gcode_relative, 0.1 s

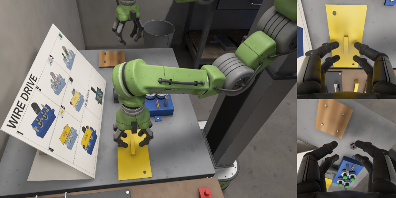R 453 -143 141, 0 0 -100, -91 -41 0, 38, tips 19 -27 146, 18 27 146, -18 28 147, -18 -27 147. L 467 297 60, -1 0 -100, -100 1 1, 33, tips 19 24 146, 18 -25 147, -18 -24 147, -18 24 147. Base. Camera 498 650 635, -13 -66 -74, -99 13 6

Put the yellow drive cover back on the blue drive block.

T1 G91 G1 X0.0 Y0.0 Z0.0 A0.0 B0.0 C0.0 S38.6
T2 G91 G1 X0.9 Y0.3 Z-6.5 A0.0 B0.0 C0.0 S32.6
